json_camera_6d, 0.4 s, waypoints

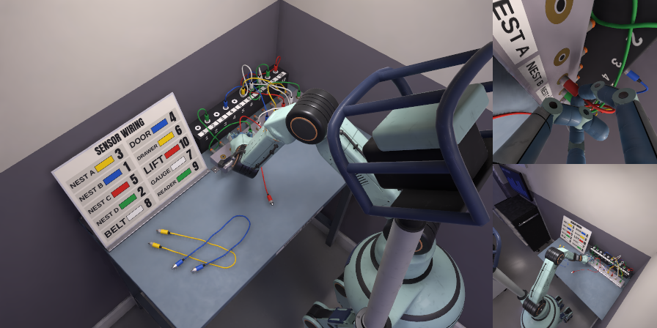R -17 -90 1539, -7 -35 93, -7 -93 -36, 19, tips 0 28 100, 8 9 142, -8 8 142. Base. Camera 1240, 0 -60 -80
{"arm": {"position": [-0.017, -0.090, 1.539], "rotation": [-0.995, 0.092, -0.040, -0.072, -0.931, -0.358], "gripper": 0.019, "thumb": [0.000, 0.028, 0.100], "index": [0.008, 0.009, 0.142], "middle": [-0.008, 0.008, 0.142]}, "base": [0.000, 0.000, 0.000]}

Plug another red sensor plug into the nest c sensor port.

{"arm": {"position": [-0.017, -0.100, 1.534], "rotation": [-0.995, 0.096, -0.038, -0.078, -0.937, -0.340], "gripper": 0.015, "thumb": [0.000, 0.027, 0.100], "index": [-0.008, -0.004, 0.131], "middle": [0.009, -0.005, 0.130]}, "base": [0.000, 0.000, 0.000]}
